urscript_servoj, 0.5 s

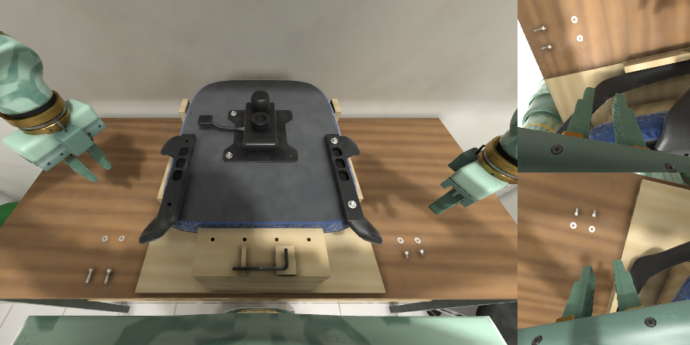R joints 84 86 -81 134 121 -107 58, 323 -357 1014, 0 0 -100, -41 91 0, 23. L joints 104 71 -95 125 -123 111 -99, 379 316 1051, -1 1 -100, 90 -44 -1, 23. Torso joints 360. Base. Head 0 54. Camera 131 0 1386, 58 0 -81, 0 -100 0
servoj([1.4677, 1.5026, -1.4224, 2.3362, 2.1133, -1.8643, 1.0056]) # right
rq_move(202) # right
servoj([1.8128, 1.2443, -1.6604, 2.1734, -2.1382, 1.9351, -1.7223]) # left
rq_move(202) # left
set_torso([0.360])
set_base([0.000, 0.000, 0.0000])
set_head([0.0012, 0.9482])

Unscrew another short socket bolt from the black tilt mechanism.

servoj([1.7731, 1.2123, -1.5519, 2.4257, 2.3262, -1.9729, 2.0538]) # right
servoj([1.8444, 0.7958, -1.6620, 2.0177, -2.0535, 1.8891, -2.1843]) # left
set_base([0.000, 0.000, -0.0002])
